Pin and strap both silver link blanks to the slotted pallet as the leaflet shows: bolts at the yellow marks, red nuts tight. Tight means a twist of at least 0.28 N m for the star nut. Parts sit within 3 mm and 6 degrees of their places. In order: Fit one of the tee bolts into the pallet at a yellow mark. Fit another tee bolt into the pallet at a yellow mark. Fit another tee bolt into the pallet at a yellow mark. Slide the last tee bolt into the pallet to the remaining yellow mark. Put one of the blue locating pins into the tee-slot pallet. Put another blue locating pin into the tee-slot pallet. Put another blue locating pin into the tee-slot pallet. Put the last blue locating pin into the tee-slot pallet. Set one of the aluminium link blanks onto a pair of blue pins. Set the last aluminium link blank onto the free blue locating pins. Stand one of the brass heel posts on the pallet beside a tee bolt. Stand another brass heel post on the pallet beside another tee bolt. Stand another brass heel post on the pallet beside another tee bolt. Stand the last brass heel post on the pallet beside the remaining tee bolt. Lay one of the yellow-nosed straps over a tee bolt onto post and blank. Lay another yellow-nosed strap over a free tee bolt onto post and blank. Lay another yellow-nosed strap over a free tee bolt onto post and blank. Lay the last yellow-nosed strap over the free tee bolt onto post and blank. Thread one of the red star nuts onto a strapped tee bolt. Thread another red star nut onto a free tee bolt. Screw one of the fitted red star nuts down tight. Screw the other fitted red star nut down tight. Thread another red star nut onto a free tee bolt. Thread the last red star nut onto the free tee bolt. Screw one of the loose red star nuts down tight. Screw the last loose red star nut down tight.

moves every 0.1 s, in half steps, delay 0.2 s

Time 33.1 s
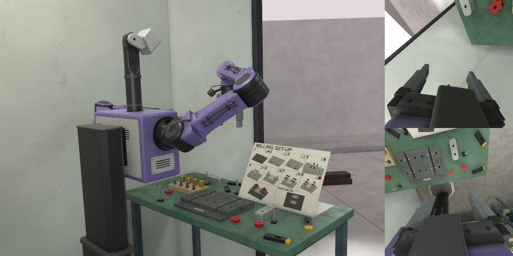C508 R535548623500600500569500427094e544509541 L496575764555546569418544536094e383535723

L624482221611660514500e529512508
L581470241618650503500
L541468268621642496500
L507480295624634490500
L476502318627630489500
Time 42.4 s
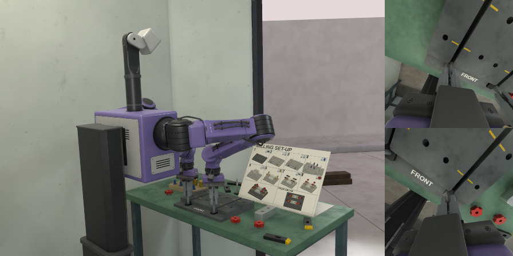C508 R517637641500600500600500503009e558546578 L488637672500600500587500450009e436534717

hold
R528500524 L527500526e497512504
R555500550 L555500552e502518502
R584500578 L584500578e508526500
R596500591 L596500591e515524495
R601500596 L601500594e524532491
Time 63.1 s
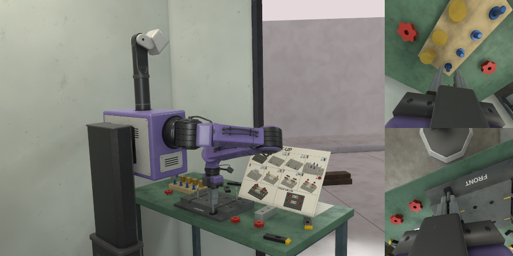C508 R517637641500600500446500584009e566556577 L467637753499600500467500406028e393549731

hold
hold
hold
R528500524 L500516502
R552500547 L499530504
R565500560 L497538504
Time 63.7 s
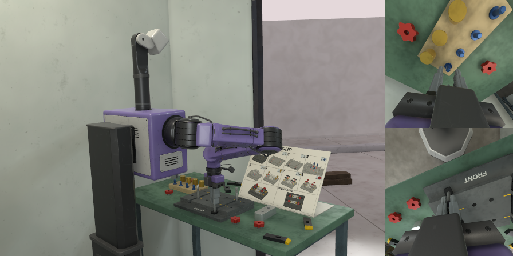C508 R518637642500600500446500584009e566556578 L467638753500600500467500406028e394549731

R558500555e499500516 L500534502
R540500537e498506512 L500524500
R522500521
R511500508
L500500500
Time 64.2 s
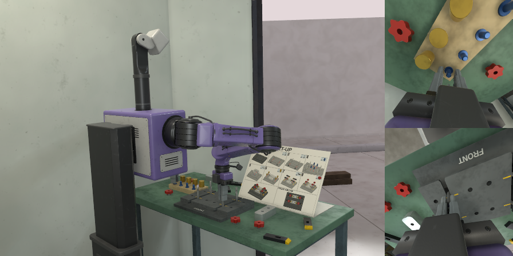C508 R528637652500600499446500584009e565556581 L467644753499600500467500406028e396551732

hold
L500500500500500500472
L500500500
hold
hold
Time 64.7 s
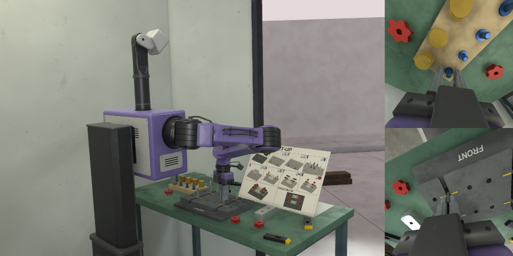C508 R529637652500600500446500584009e565556581 L467644753499600500467500406011e396551732

R500500500500502500523
hold
hold
hold
hold
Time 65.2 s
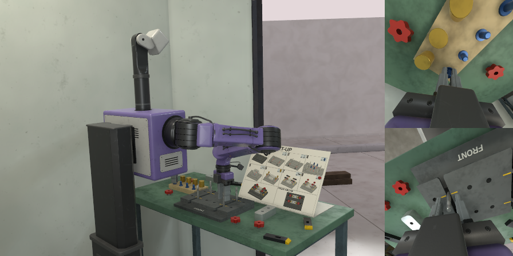C508 R529637652500600500447500585032e565556581 L467644753499600500467500406010e396551732

hold
L500496500
L500478500
R500496498 L500454498
R500480498 L511426488
R500460498 L522408474
R500440500 L545406448e506474501
R507434497500498500528 L564414425
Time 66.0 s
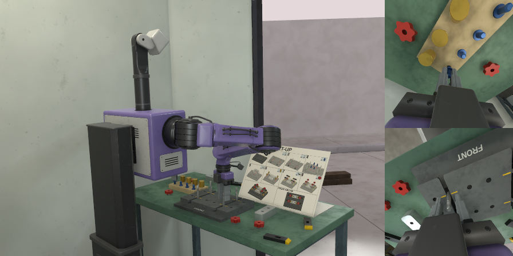C508 R529636652500600500447500585032e566555581 L468637752500600500467500406010e393547731

R533444488500494500500 L582434406
R566462475500490500500e506482440 L590450398500500500500
R597492463500486500500e501502425 L596464391
R615514456500484500500e500514420 L596472389e595482503
R622532453500480500500e496518428 L598476387e602482498
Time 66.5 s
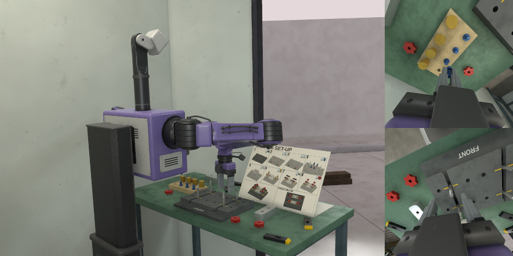C508 R535625650500600500444500583060e567550573 L482622737500600500467500406010e403542733

R622542453500480500500e495518436 L596482387e608492491
R619544455500480500500e493516445 L598484389
R617546456500480500500e492518458 L598486389
R604552460500480498500 L598496389
R584554466500482498500 L596508389
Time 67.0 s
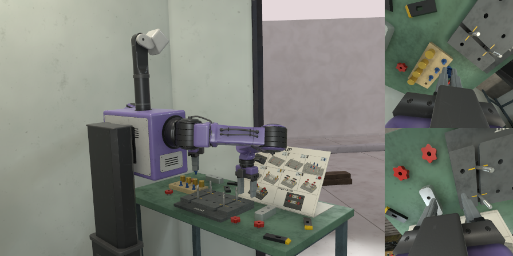C508 R559631641499600500434499575060e566553560 L502617714499600500467500406010e426539731

R553552478 L593530392e614514452
R531544488 L585550403e606534448
R511530496500498500500 L567574422
L548586446
L527582469
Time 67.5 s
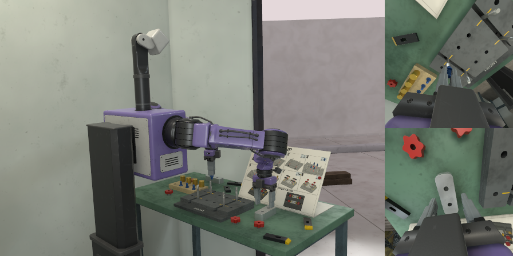C508 R573641636499600500427500568060e565557558 L521622693499600500467500406010e449542721

L513566486
L503542496
L500522500
R500500500
hold
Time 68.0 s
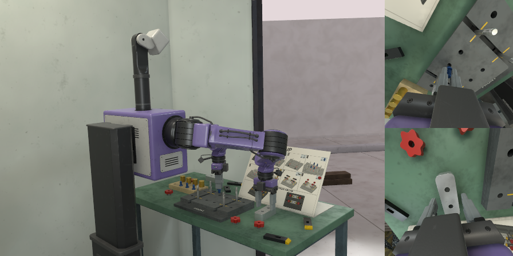C508 R573643636499600500427500568060e565557558 L526635687500600500467500406010e454549717

hold
hold
L500504500
L500506500e500512500
L500512498
L500514498
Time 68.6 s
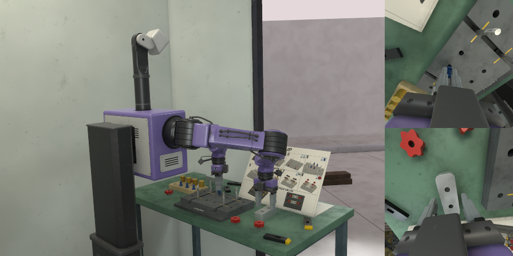C508 R573643636499600500427500568060e565557558 L526636687500600500467500406010e454549717

L500516500
L500516500
L500512500
L500508500
hold
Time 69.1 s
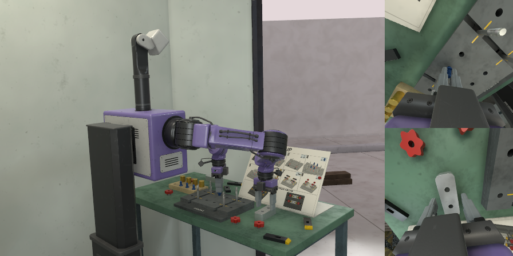C508 R573643636499600500427500568060e565557558 L526639687500600500467500406010e455552717

hold
hold
L500506500
L500512500
L500514500
L500510502500502500517
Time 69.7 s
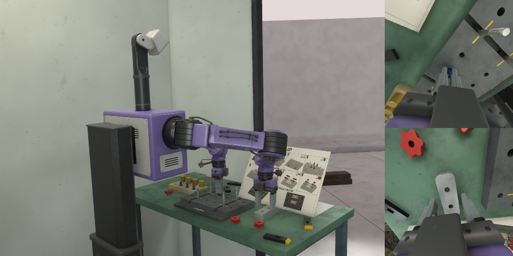C508 R573643636499600500427500568060e565557558 L526640687500600500467500406010e455552717

hold
hold
L500502500
L500498500
L498480500
